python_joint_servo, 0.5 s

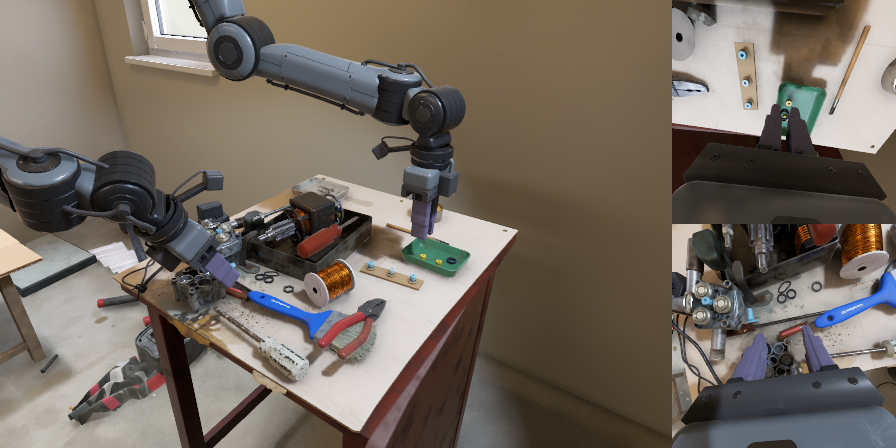R joints -13 -8 -21 85 -34 -58 144, 288 94 55, 4 53 -85, 100 -8 0, 50. L joints 16 8 16 66 -26 -83 7, 503 379 76, 0 0 -100, 2 100 0, 13. Torso joints 627. Base. Camera 768 -255 440, -51 72 -47, 81 59 1
right.servo_j([-0.235, -0.145, -0.366, 1.488, -0.589, -1.017, 2.510])
right.gripper.move(0.050)
left.servo_j([0.282, 0.141, 0.283, 1.146, -0.456, -1.441, 0.119])
left.gripper.move(0.013)
torso.move(0.627)
base.move(0.000, 0.000, 0.000)

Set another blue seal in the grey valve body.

right.servo_j([-0.235, -0.133, -0.425, 1.536, -0.515, -1.096, 2.513])
left.servo_j([0.096, 0.015, 0.206, 1.483, -0.446, -1.582, 0.221])
left.gripper.move(0.012)
